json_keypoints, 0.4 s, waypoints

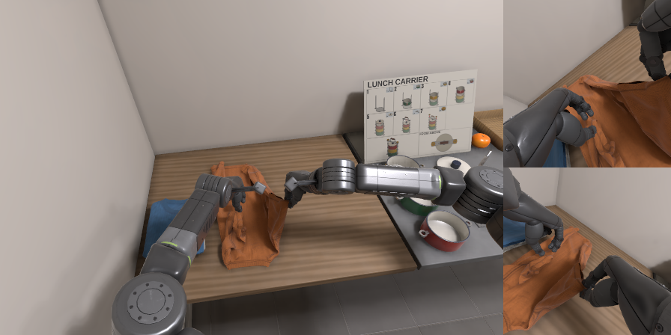R 609 39 117, 2 22 -97, 100 0 2, 0, tips 14 39 125, 22 48 125, 7 48 126, -10 43 56, -22 42 51. L 674 170 88, -1 -13 -99, -93 36 -4, 17, tips 15 -31 124, 23 -63 126, 6 -63 125, -10 -40 66, -21 -39 60. Base. Camera 137 284 764, 69 -20 -69, -32 -95 -4
{"right": {"points": [606.9, 12.5, 233.6, 599.3, 39.1, 116.4, 619.3, 39.1, 116.8], "thumb": [14.3, 39.0, 125.2], "index": [22.1, 47.5, 124.7], "middle": [7.4, 47.9, 125.7], "ring": [-10.4, 43.2, 56.0], "little": [-22.0, 41.7, 50.8]}, "left": {"points": [675.4, 185.7, 206.8, 657.0, 177.0, 87.1, 691.5, 163.9, 88.4], "thumb": [15.2, -31.0, 124.4], "index": [23.4, -63.0, 125.7], "middle": [6.5, -62.9, 125.5], "ring": [-9.7, -39.9, 65.9], "little": [-21.3, -38.9, 59.6]}, "base": [0.0, 0.0, 0.000]}

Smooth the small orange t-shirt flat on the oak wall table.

{"right": {"points": [603.1, -24.8, 234.6, 592.3, 17.9, 122.6, 612.3, 18.7, 122.7], "thumb": [17.8, 63.6, 114.9], "index": [19.8, 37.2, 120.3], "middle": [4.8, 37.3, 119.5], "ring": [-10.5, 43.5, 55.9], "little": [-21.6, 41.7, 50.7]}, "left": {"points": [651.6, 180.5, 201.2, 634.6, 174.3, 81.1, 670.9, 164.2, 82.4], "thumb": [15.4, -31.7, 124.2], "index": [23.4, -63.4, 125.8], "middle": [6.5, -63.2, 125.1], "ring": [-9.6, -40.6, 65.7], "little": [-21.0, -39.7, 59.8]}}
